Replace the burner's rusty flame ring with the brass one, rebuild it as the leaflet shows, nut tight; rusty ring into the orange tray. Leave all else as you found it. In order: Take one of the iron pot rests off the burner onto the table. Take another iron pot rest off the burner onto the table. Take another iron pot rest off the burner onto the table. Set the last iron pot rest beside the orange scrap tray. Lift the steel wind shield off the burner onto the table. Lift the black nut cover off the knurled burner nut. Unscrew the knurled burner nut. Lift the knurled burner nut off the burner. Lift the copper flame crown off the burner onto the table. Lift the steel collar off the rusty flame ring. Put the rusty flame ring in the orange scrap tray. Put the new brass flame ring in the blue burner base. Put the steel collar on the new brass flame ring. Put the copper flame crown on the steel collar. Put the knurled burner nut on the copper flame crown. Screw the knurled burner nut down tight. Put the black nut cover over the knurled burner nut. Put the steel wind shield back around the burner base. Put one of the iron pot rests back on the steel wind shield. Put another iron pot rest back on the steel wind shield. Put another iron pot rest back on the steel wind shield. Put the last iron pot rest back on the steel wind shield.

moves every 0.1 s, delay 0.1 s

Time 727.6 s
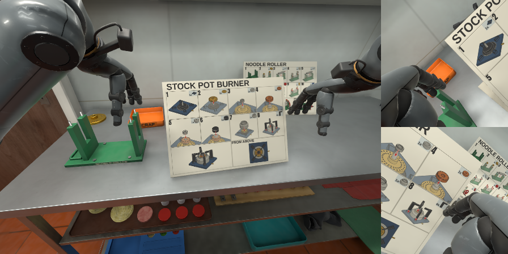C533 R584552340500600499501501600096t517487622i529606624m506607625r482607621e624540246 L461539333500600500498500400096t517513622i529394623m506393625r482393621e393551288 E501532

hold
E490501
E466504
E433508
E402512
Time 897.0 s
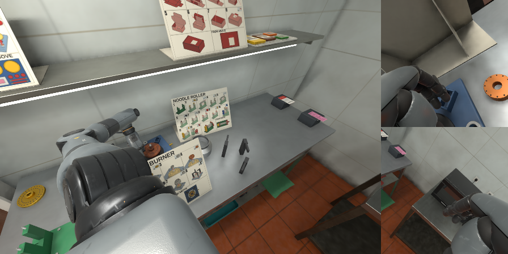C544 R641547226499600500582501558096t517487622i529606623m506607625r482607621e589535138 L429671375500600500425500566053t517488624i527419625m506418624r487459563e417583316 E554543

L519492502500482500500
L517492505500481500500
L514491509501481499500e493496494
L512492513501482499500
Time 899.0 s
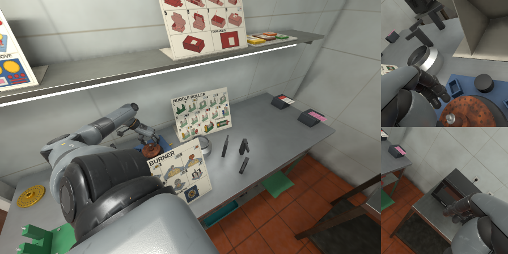C544 R641547226499600500582501558096t517487622i529606623m506607625r482607621e589535138 L442667390500600500400500501043t517483624i526424625m506423624r487460566e416585313 E554543

L500519500t500496500i499506500m500505500
L500513500t500496500i499506500m500505500
L500507500t500496500i499506500m500505500
L500503499t500496500i499506500m500505500
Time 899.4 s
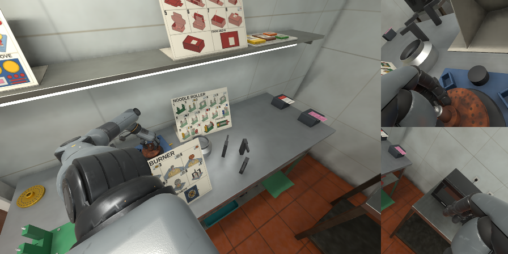C544 R641547226499600500582501558096t517487622i529606623m506607625r482607621e589535138 L442674390500600499400500501032t517478624i526431625m506430624r487460566e419589314 E554543

L499502499t500499500i500500499m500505500
Lt500500499i500499500m500505501
Lt500498499i500502499m500499500
Lt501485497i499509498m500505498r500500499
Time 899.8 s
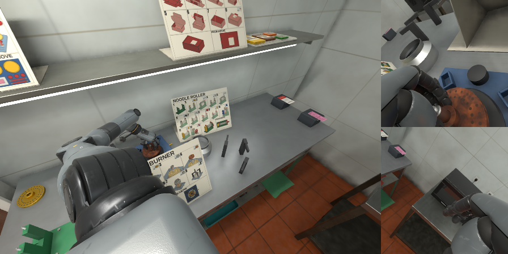C544 R641547226499600500582501558096t517487622i529606623m506607625r482607621e589535138 L442674390500600500400500501029t517478623i525432625m506434625r487460566e419589314 E554543

Lt502472492i499516496m500510495r500500497
Lt504463487i498520494m500516493
Lt504465487m500516493r500500497
L499500501m500517493r500500497
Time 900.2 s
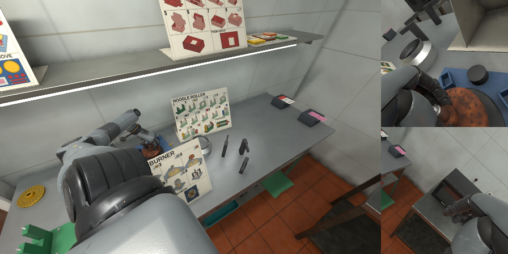C544 R641547226499600500582501558096t517487622i529606623m506607625r482607621e589535139 L442675390500600500400500501024t517475623i525434625m506434624r487460563e419589315 E554543

L499493501e495492499
L500484501i498520493r500500497
L500476500
L500471500m500517492r500500497
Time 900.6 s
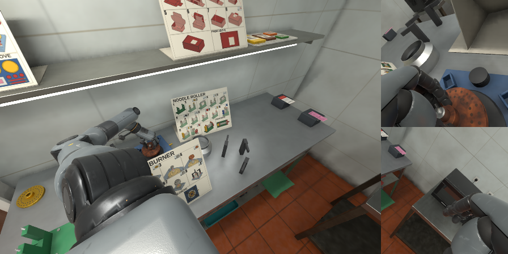C544 R641547226499600500582501558096t517487622i529606623m506607625r482607621e589535138 L442668389500600499400500501024t517474623i525434625m506434624r487460560e416585312 E554543

L500469500
L500469501501499500500
L501475501500494500500r500499499
L501483500500489500500
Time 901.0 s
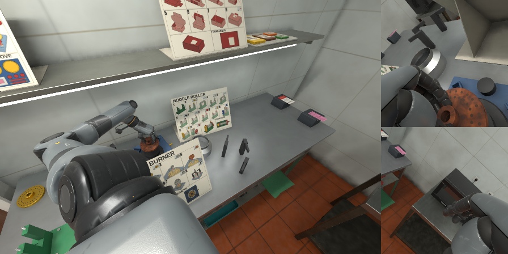C544 R641547226499600500582501558096t517487622i529606623m506607625r482607621e589535138 L442658389500600500400500497024t516475623i525434625m506434624r487460558e411580310 E554543

L501486500500486500500e488488487
L501486500500484500500r500499499e488488487
L502486500501484500500e489490486
L501487499501486500500e491492488
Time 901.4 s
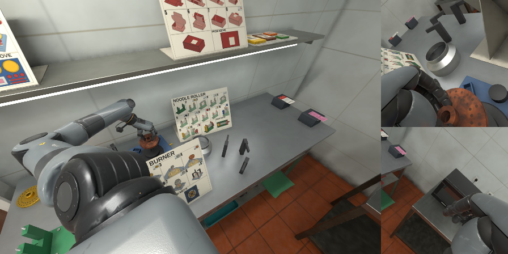C544 R641547226499600500582501558096t517487622i529606623m506607625r482607621e589535138 L442653390499600500403499474024t516475623i525434625m506434624r487458557e407575304 E554543

L501489499500489499500e493491490
L500493499500493499500
L500495500500496500500
hold
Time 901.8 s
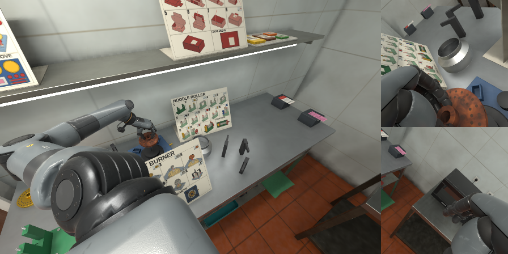C544 R641547226499600500582501558096t517487622i529606623m506607625r482607621e589535138 L442650390500600499407500462024t516475623i525434625m506434624r487458557e404573301 E554543

hold
hold
B497500500
B490500498
B479500497
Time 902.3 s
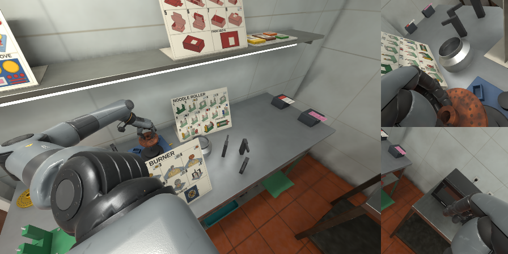C544 R641547226499600499582501558096t517487622i529606623m506607625r482607621e587535137 L442650389500600499407500462024t516475623i525434625m506434624r487458557e403572300 E554543

B468500498
L496497496 B458500500
B450500499
B444500496
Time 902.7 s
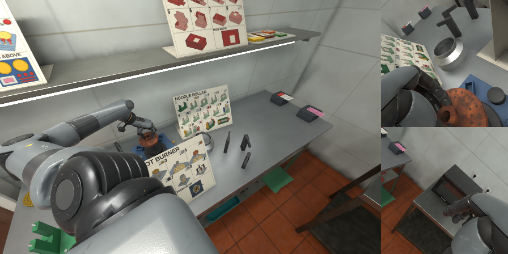C544 R641547226499600499582501558096t517487622i529606623m506607625r482607621e585535136 L442650389500600499407499462024t516475623i525434625m506434624r487458557e401572299 E554543

B439500495
B437500493
B435500492
B436500492
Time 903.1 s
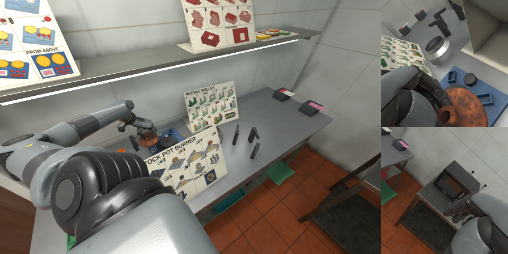C544 R641547226499600500582501558096t517487622i529606623m506607625r482607621e585535135 L442650390500600499407500462024t516475623i525434625m506434624r487458557e402573299 E554543

B439499492
B444499492
B450500491
B459500491
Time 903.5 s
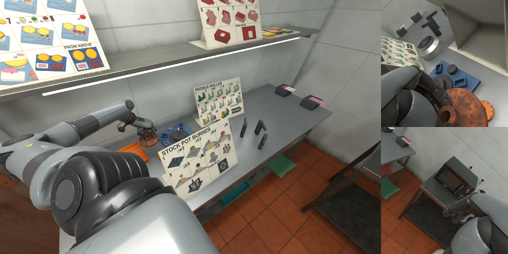C544 R641546226499600500582501558096t517487622i529606623m506607625r482607621e587535137 L442650390500600500407500462024t516475623i525434625m506434624r487458557e404573301 E554543

B468499495
B479499498
B490499498
hold
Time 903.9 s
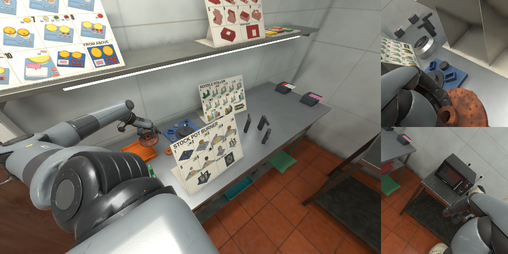C544 R641546226499600500582500558096t517487622i529606623m506607625r482607621e590535139 L442650390500600500407500462024t516475623i525434625m506434624r487458557e405573302 E555543

hold
hold
hold
hold
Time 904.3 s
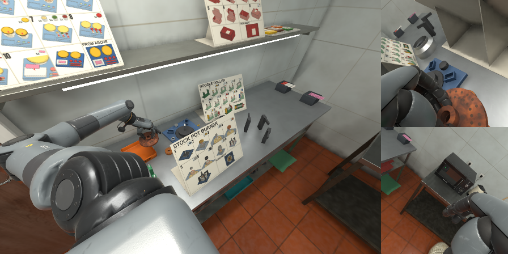C544 R641547226499600499582501558096t517487622i529606623m506607625r482607621e588535137 L442650389500600499407500462024t516475623i525434625m506434624r487458557e404572301 E554543

hold
hold
hold
hold
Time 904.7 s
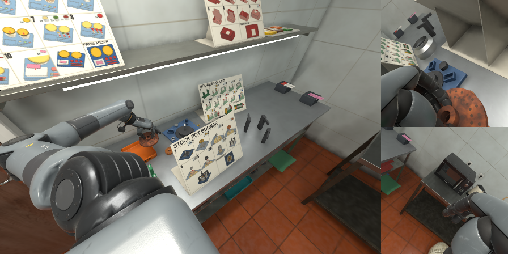C544 R641547226499600500582501558096t517487622i529606623m506607625r482607621e589535138 L442650390500600499407500462024t516475623i525434625m506434624r487458557e405573301 E554543

L493505499500498500500 B500500500
L483514497500495500500
L473523496499492500500
L467530497499489500500
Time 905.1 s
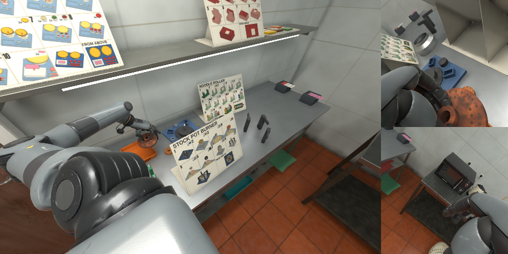C544 R641547226499600500582501558096t517487622i529606623m506607625r482607621e589535138 L437655389500600499409500458024t516475623i525434625m506434624r487458557e405576300 E554543

L464533497499488500500
L466531497499489500500
L474524497500492500500
L482515497500494500500
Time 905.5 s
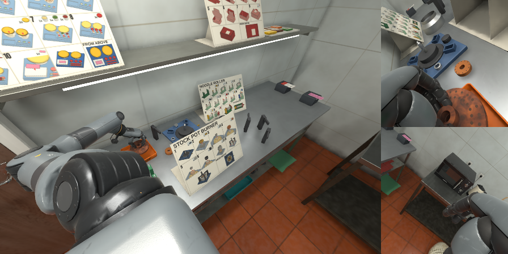C544 R641547226499600500582501558096t517487622i529606623m506607625r482607621e589535138 L422670388501600497418499443024t516475623i525434625m506434624r487458557e408583299 E554543

L491506498
L498500499
Lt506466487m500517492r500499499
hold
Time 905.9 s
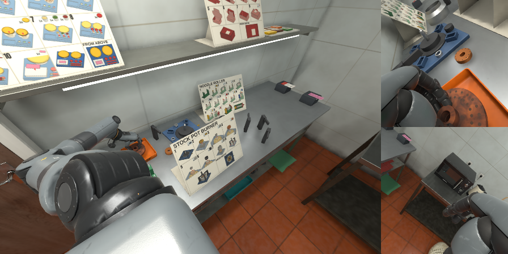C544 R641547226499600500582501558096t517487622i529606623m506607625r482607621e589535138 L419673388501600497420499440024t516475623i525434625m506434624r487458557e408585299 E554543

L500498500
hold
L497500499
L493505499500500501500
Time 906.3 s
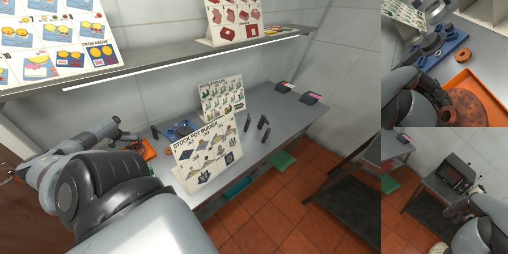C544 R641547226499600500582501558096t517487622i529606623m506607625r482607621e589535138 L419673388501600497420499440024t518475624i525434625m506435624r486457556e409585299 E554543

L491511498e504504506
L493517498e507508508
L496518499e509511508
L499516500e509510507
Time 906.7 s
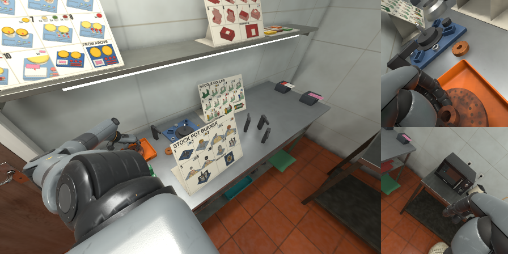C544 R641547226499600500582501558096t517487622i529606623m506607625r482607621e589535138 L416680387501600497420498440024t518475624i525434625m506435624r486457556e412589302 E554543

L500512500e508508506
L500509499t503466486e506506504
L500505499e504503503
Le501501501
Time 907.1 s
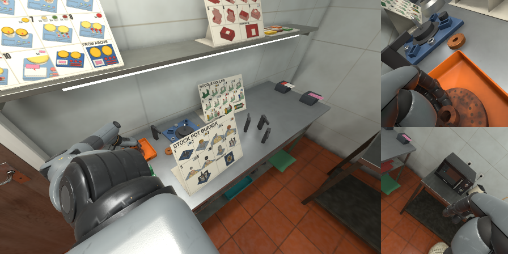C544 R641547226499600500582501558096t517487622i529606623m506607625r482607621e589535138 L415685387501600497420499440024t518475624i525435625m506435624r486457556e415591304 E554543

L500503499
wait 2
Lt502481495i499509497m500508497
L499502499t500499500i500501500m500501500
Lt500501500i500499500m500499500
L499501499t500501500i500498500m500498500
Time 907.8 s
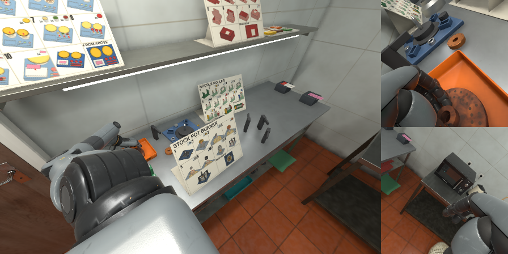C544 R641547226499600500582501558096t517487622i529606623m506607625r482607621e589535138 L415685388501600497420499440026t517477624i525434625m506434624r486457556e415591305 E554543

Lt500501500i500498500m500498500
L500499499t500502500i500497500m500497500
L500491499t500507499i501490500m500491500r500501504
L500482500t500511500i501485500m500486500r500503506
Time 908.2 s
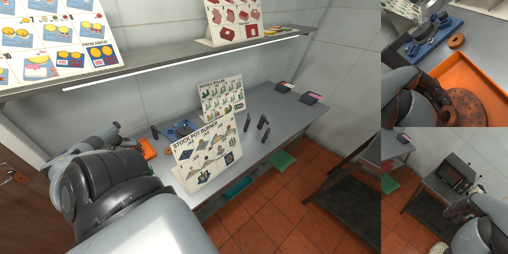C544 R641547226499600500582501558096t517487622i529606623m506607625r482607621e589535138 L415684387500600497420498440031t517479624i525431625m506431624r486457556e413590303 E554543

L500471500501500500500t500510500r500503507
L501465499502500500500r500501506
L501469499503500500500t500502500i500498500m500497500r500500505
L501478499502500500500e490486491
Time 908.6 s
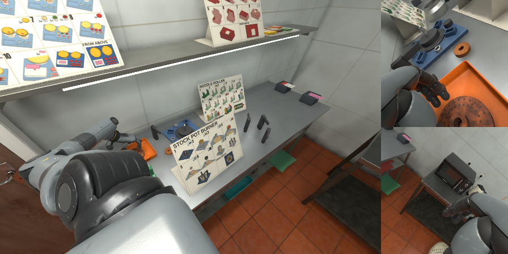C544 R641547226499600500582501558096t517487622i529606623m506607625r482607621e589535138 L415672387500600499420499440055t517489624i527417625m506418624r487460564e407583297 E554543

L500489500e495491497
L500497501500500500500r500500501e498496500
hold
hold
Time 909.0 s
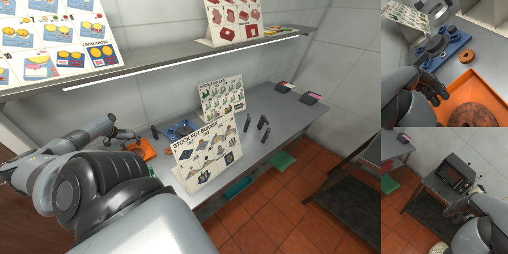C544 R641547226499600500582501558096t517487622i529606623m506607625r482607621e589535138 L415667387500600500420500440055t517489624i527417625m506417624r487460566e405580296 E554543

hold
B494500500
B483500499
B472500497
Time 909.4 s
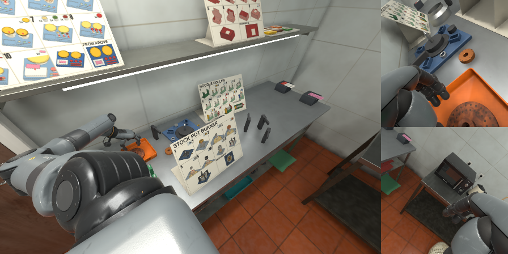C544 R640547226499600499582502558096t517487622i529606623m506607625r482607621e587535137 L415667387499600500420499440055t517489624i527417625m506417624r487460567e403580295 E554543

B461500495
B452500494
B445500494
B440501494
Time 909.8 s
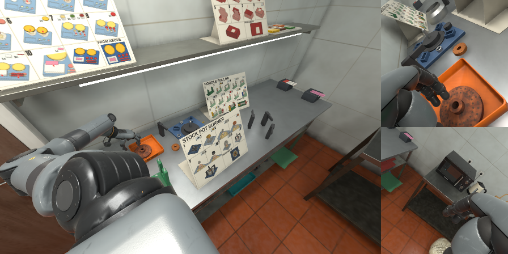C544 R641547226499600500582501558096t517487622i529606623m506607625r482607621e589535138 L415667387500600500420500440055t517489624i527417625m506417624r487460567e405580296 E554543

B437501494
B435501495
B437500497
B441500497
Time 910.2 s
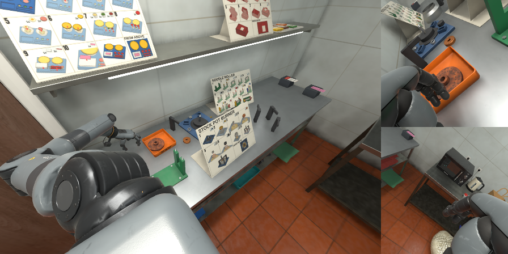C544 R641547226499600500582501558096t517487622i529606623m506607625r482607621e586535136 L415667387500600500420500440055t517489624i527417625m506417624r487460567e402580294 E554543

B448500496
B455500495
B464500497
B476500498
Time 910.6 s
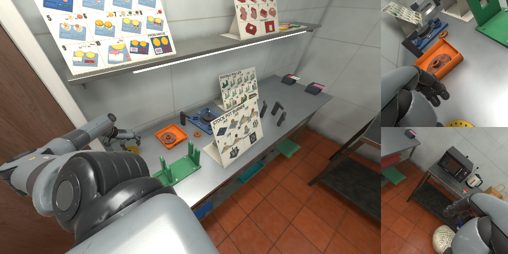C544 R641546226499600500582500558096t517487622i529606623m506607625r482607621e588535138 L416667387500600500420500440055t517489624i527417625m506417624r487460567e405580296 E555543

B487500499
hold
hold
hold
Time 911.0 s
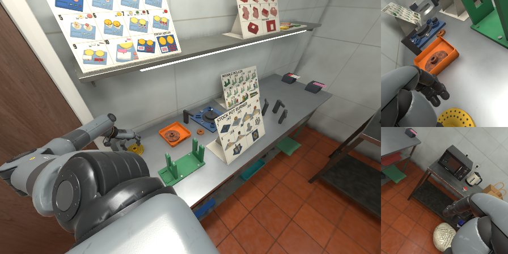C544 R641547226499600500582501558096t517487622i529606623m506607625r482607621e589535139 L416667387500600500420500440055t517489624i527417625m506417624r487460567e406580297 E554543

hold
hold
hold
hold
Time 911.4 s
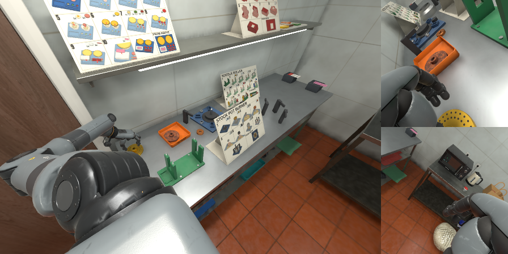C544 R641547226499600500582501558096t517487622i529606623m506607625r482607621e589535138 L415667387500600500420500440055t517489624i527417625m506417624r487460567e405580296 E554543

hold
hold
L500502502500497500500t500498500i500501500
L498503504500494500500t500491500i500504500m500504500r500500499
